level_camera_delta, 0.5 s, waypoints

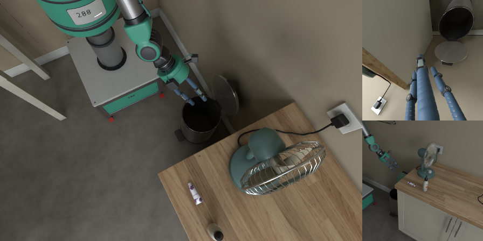R 73 859 356, 57 77 -28, -67 64 39, 50. Camera 1676, 1 96 29, 100 -1 0

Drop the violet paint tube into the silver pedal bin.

R443368370501536504500
